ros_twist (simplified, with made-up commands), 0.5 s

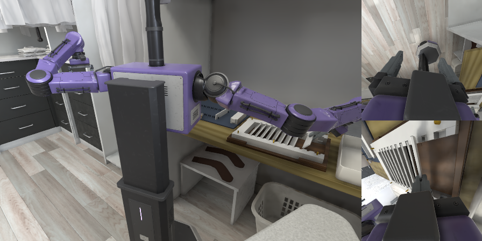R 313 -649 81, 20 58 -79, -19 -77 -61, 5. L 147 535 290, 0 0 -100, 77 -64 0, 94. Base. Camera -672 -415 528, 84 37 -40, 39 -92 -2

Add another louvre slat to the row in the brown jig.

right_twist: {linear: {x: 0.005, y: 0.026, z: -0.032}, angular: {x: 0.00, y: 0.07, z: 0.06}}
right_gripper: {position: 0.000}
left_twist: {linear: {x: 0.000, y: 0.000, z: 0.000}, angular: {x: 0.00, y: 0.00, z: 0.00}}
left_gripper: {position: 0.094}
cmd_vel: {linear: {x: 0.000, y: 0.000}, angular: {z: 0.000}}
